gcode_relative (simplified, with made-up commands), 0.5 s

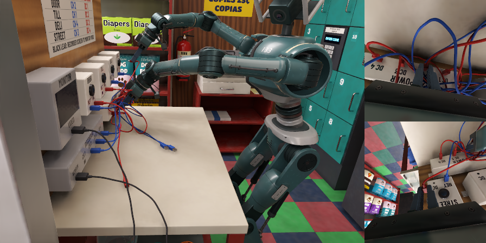R 651 -214 252, 57 -1 -82, 2 100 0, 11. L 688 -10 87, 67 -1 -75, 1 100 0, 11. Base. Camera 517 1041 456, -8 -92 -38, -100 7 4

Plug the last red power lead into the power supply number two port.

T1 G91 G1 X0.0 Y0.0 Z0.0 A0.0 B0.0 C0.0 S0.0
T2 G91 G1 X2.7 Y0.1 Z0.3 A0.0 B0.0 C0.0 S0.0
